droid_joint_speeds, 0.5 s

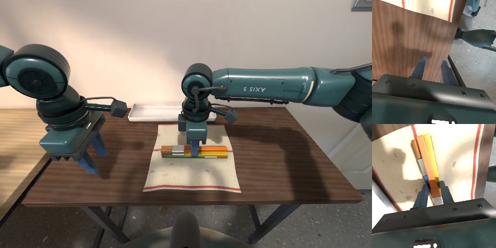R joints 95 20 -94 100 -85 88 -9, 417 -26 35, -1 0 -100, -100 1 1, 30. L joints -36 131 46 131 115 -71 -27, 328 204 94, 0 0 -100, -100 2 0, 38. Torso joints 255. Base. Head 0 41. Camera 114 0 391, 75 0 -66, 0 -100 0

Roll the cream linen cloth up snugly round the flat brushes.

[0.05, 0.00, 0.04, 0.00, 0.05, 0.05, 0.00, 0.73, -0.01, 0.03, 0.01, 0.00, 0.01, 0.02, 0.02, 0.76, 0.000, 0.000, 0.000, 0.000, 0.00, 0.00]
